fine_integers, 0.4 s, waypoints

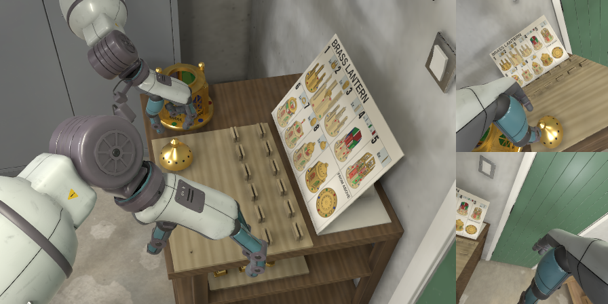R 492 -488 428, 0 -1 -100, 90 -44 0, 119, tips 21 -14 152, 30 130 154, 6 130 155. L 571 41 140, 0 0 -100, -99 10 0, 25, tips 22 -26 153, 22 -89 155, 8 -54 93. Base. Camera 382 -878 1109, 22 62 -75, 95 -32 2
49154,-48824,42783,26645,16564,-125,11900,2134,-1357,15192,2993,12958,15361,578,13026,15452,57123,4133,13957,21062,-23307,18,2477,2155,-2638,15317,2207,-8937,15472,837,-5373,9279,0,0,0

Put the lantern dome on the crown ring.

49153,-48786,42834,26640,16562,-110,11900,2125,-1353,15192,2996,12954,15362,572,13023,15453,57109,4198,7985,21029,-23343,20,2470,2197,-2692,15309,2179,-8861,15464,832,-5390,9308,2,-15,0
